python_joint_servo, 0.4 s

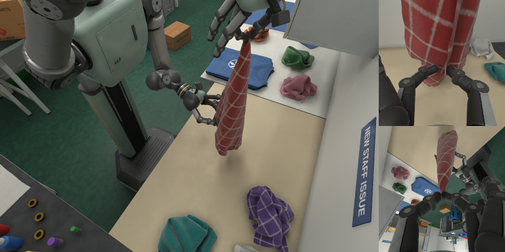R joints 141 5 -147 48 38 101 18, 587 -42 1349, -12 27 -96, -73 -68 -10, 0, tips 0 -9 143, 23 78 145, 0 6 144, -23 77 145. L joints 6 0 -58 128 68 -45 53, 524 -25 990, 93 -21 -31, -22 -98 -1, 14, tips 0 17 144, 23 -102 129, 0 -15 146, -23 -102 130. Torso joints 707. Base. Camera 689 -464 1592, -32 49 -81, 87 49 -4
right.servo_j([2.455, 0.090, -2.561, 0.839, 0.670, 1.767, 0.318])
right.gripper.move(0.000)
right.move_thumb(0.000, -0.009, 0.143)
right.move_index(0.023, 0.078, 0.145)
right.move_middle(0.000, 0.006, 0.144)
right.move_ring(-0.023, 0.077, 0.145)
left.servo_j([0.101, 0.005, -1.015, 2.233, 1.179, -0.792, 0.922])
left.gripper.move(0.014)
left.move_thumb(0.000, 0.017, 0.144)
left.move_index(0.023, -0.102, 0.129)
left.move_middle(0.000, -0.015, 0.146)
left.move_ring(-0.023, -0.102, 0.130)
torso.move(0.707)
base.move(0.000, 0.000, 0.000)

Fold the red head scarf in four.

right.move_thumb(0.000, 0.009, 0.133)
right.move_middle(0.000, -0.021, 0.127)
left.gripper.move(0.006)
left.move_thumb(0.000, 0.013, 0.144)
left.move_index(0.023, -0.101, 0.130)
left.move_middle(0.000, -0.009, 0.144)
left.move_ring(-0.023, -0.101, 0.129)
